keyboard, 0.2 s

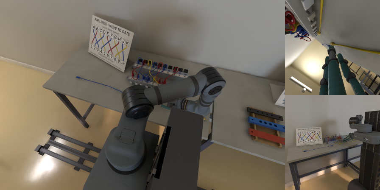R 69 752 500, -81 38 45, 33 93 -18, 30. Base. Camera 796, 0 82 57, 100 0 0

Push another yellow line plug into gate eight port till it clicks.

> a14 f3 w9
